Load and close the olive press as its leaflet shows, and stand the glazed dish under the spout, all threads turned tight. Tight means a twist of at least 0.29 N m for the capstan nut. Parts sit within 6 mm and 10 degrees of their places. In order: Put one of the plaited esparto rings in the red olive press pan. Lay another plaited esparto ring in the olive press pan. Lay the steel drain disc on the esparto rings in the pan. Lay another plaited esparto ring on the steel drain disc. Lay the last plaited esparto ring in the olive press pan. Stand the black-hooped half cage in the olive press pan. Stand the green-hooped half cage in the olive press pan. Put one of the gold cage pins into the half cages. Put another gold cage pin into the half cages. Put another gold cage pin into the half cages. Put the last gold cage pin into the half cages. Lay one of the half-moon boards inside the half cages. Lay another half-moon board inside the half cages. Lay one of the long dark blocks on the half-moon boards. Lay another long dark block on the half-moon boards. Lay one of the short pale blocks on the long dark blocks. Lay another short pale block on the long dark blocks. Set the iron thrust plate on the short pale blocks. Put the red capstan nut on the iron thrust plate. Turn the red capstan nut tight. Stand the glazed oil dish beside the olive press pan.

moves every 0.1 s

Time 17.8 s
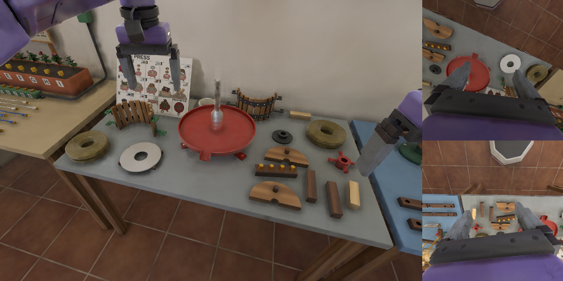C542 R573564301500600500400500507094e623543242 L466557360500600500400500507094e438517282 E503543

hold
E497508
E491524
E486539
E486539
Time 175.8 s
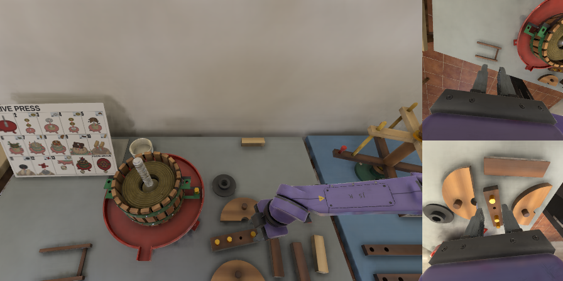C552 R532668291476597496518500402041e618575278 L383599287500600500599500516024e368580213 E500552

R501526499
R500527499
R501524500
R500519500
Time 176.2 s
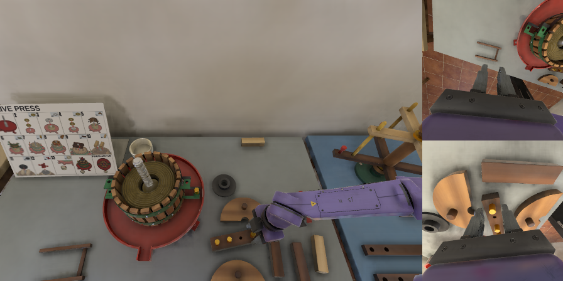C552 R532677291476597496518500402041e615579280 L383599287500600500599500516024e367580213 E500552

R500510500
hold
hold
R500500500500500500460
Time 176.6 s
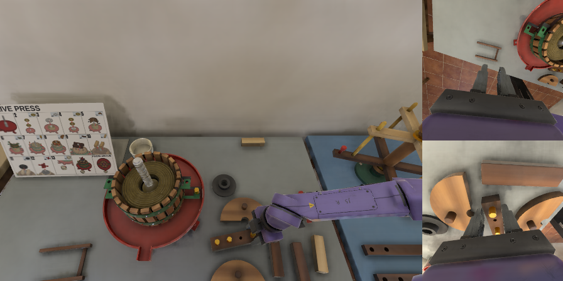C552 R532679291476597496518500402039e615581281 L383599287500600500599500516024e367580213 E500552

hold
hold
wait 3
R500493500
R500486500
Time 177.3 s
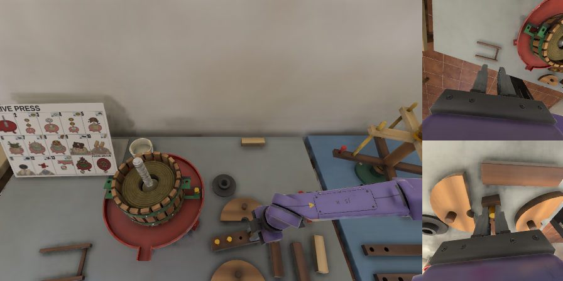C552 R532678291476597496518500402015e615580281 L383599287500600500599500516024e367580213 E500552

R499480500
R497478502
R487476507500501500500
R477473514500502500500
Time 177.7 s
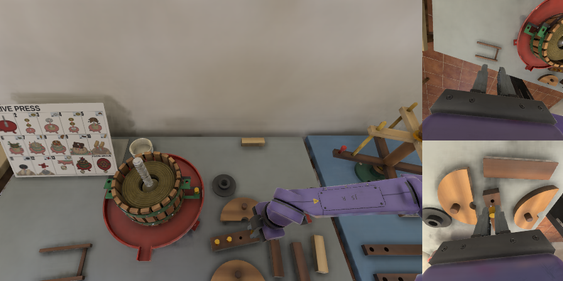C552 R531671292476597496517500402015e616577280 L383599288500600500599500516024e367580213 E500552

R465468520500504500500
R459463525500505500500
R455460527500505500500
R454459527500505500500
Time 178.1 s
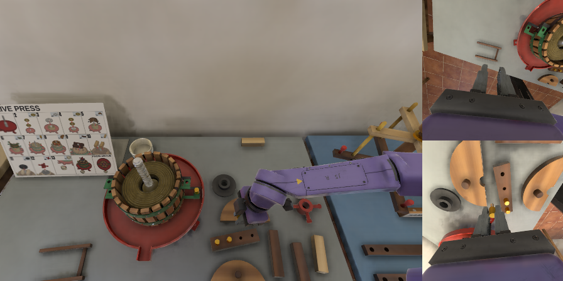C552 R517658300477597497512500401015e607573290 L383599287500600500599500516024e368580213 E500552

R454459527500505501500
R454458527500505501500
R454458527500505501500
R454458527500505500500
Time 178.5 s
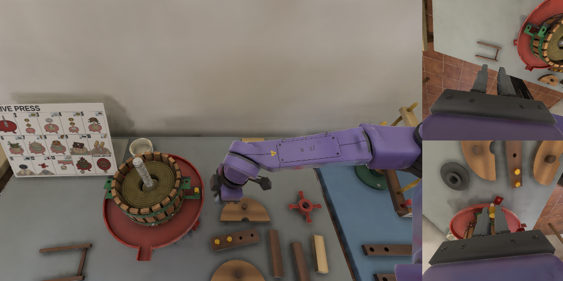C552 R501644310476597499506500400015e594567299 L383599287500600500599500516024e367580213 E500552

R455460526500505500500
R458463525500505501500
R464473520500504501500
R471485515
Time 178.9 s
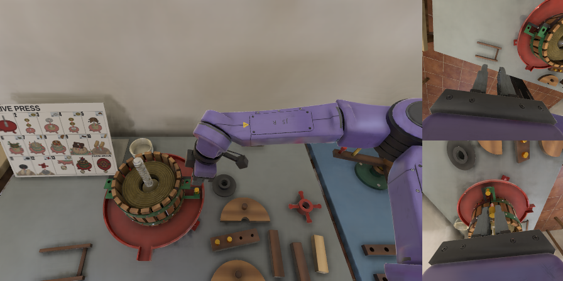C552 R486631319476597500500500400015e581563304 L383599287500600500599500516024e368580213 E500552

R479500509501502500500
R486510505
R493510502
R497506500
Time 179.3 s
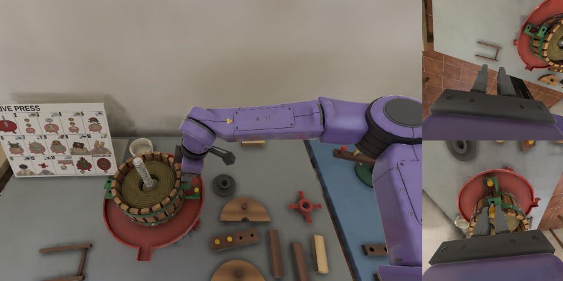C552 R480632321476597500498500400015e574563306 L383599287500600500599500516024e368580213 E500552

hold
hold
hold
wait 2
R500501500
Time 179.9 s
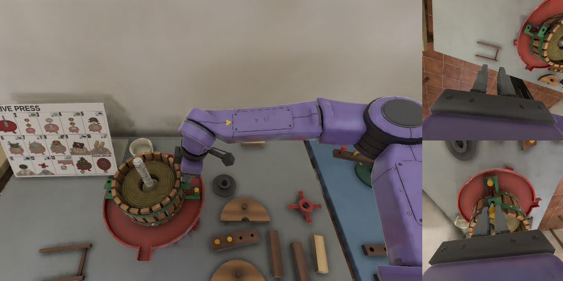C552 R480633321476597501498500400015e574564306 L383599287500600500599500516024e368580213 E500552

R500503500
R500505499
R499506499
R499506499
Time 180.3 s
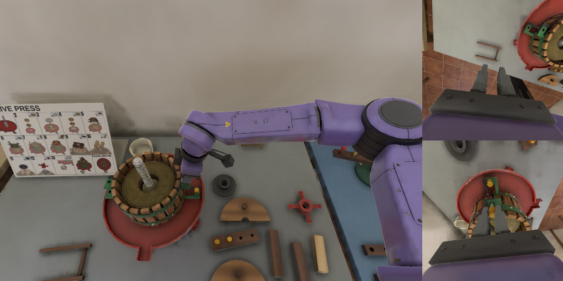C552 R480634321476597501498500400015e574564306 L383599287500600500599500516024e367580213 E500552

R500507499
R500507500
R500507500
R500506500
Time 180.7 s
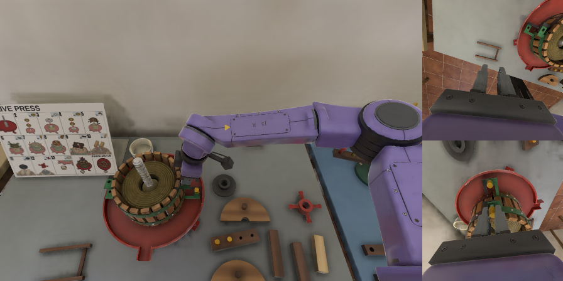C552 R479637321476597501498500400015e573566306 L383599287500600500599500516024e367580213 E500552

R501507500
R501507499
R500506500
hold
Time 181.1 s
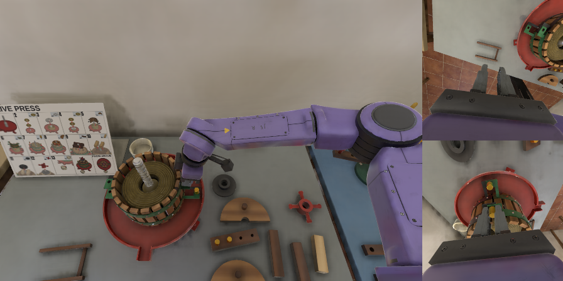C552 R480639321476597501498500400015e573567306 L383599287500600500599500516024e367580213 E500552

R500501500
hold
hold
R502494500500500500513 L510500503500500500516
R504487500500499500500 L522500506499500500500
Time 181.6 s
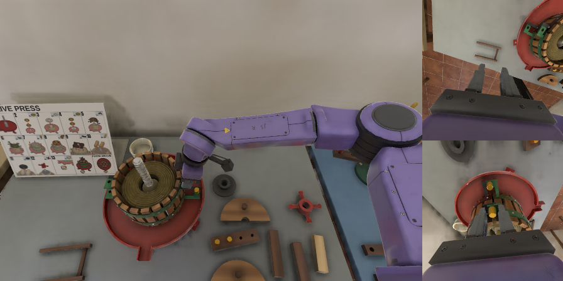C552 R480638321476597501498501400028e574567306 L384600288500600500599500516040e368580213 E500552

R512478500500497500500 L540500511498500500500
R522474499500494499500 L552499515497500499500
R538474498500487498500 L560499517497500499500
R551477497500481497500 L563499518
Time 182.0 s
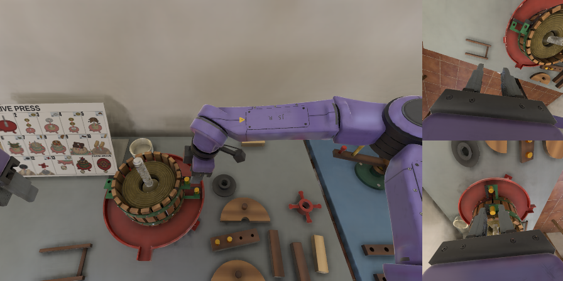C552 R489629320477597499509501400028e580562304 L402599293500600497599500516040e364578225 E500552

R561479496500476496500 L565500518498500499500
R565479496500474495500 L566500518497499499500
R566479496501473495500 L566500518497499499500
R566479496501473495500 L565500518497499498500e512465562
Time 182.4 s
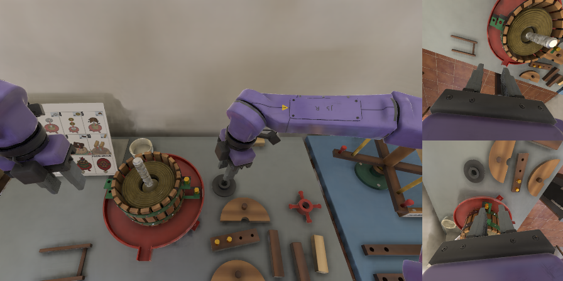C552 R511622319483598494539501408028e596556295 L425599299500600493599502517040e364568247 E500552

R566479496502473495500 L564502517498500498500
R567479496502473495500 L564505515498500498500
R567479496502474495500 L561510511498500498500
R567479496503474495500 L559514508497499498500
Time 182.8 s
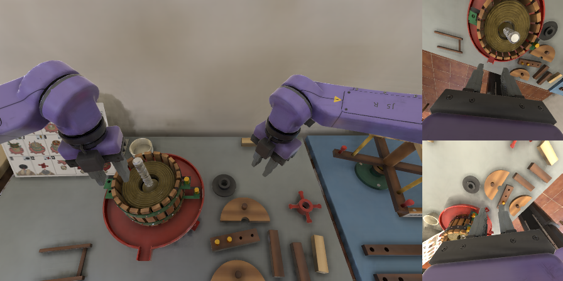C552 R534615317490599493566501425028e611552282 L447602304500599490599502517040e372558268 E500552

R566479497503473495500 L555520504497499498500
R565478497503473496500 L553525501497500498500
R566478498503473496500 L549531497498500498500
R565479497503474497500 L547535493498500498500
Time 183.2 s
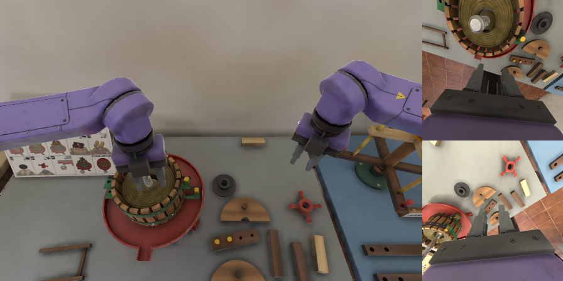C552 R557607316496600495587501450028e622552266 L465611303501599486599501517040e383557285 E500552

R564480497504474497500 L544541489498499498500e529520533
R559481497504476497500 L541546485497499498500e528528530
R549484498503480497500 L539550482497500498500e528530527
R536488499502485498500 L538552481497500498500
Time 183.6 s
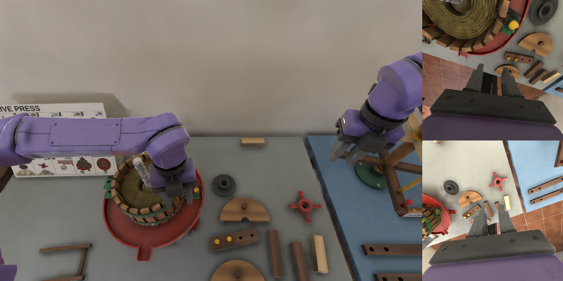C552 R577600315499600500597501476028e628559251 L479627298502598482598501517040e394565296 E500552

R521493500 L538553481498500498500
R510497500500496499500 L537554481498499498500
L537553480498499498500
R500500500 L537553480497499498500
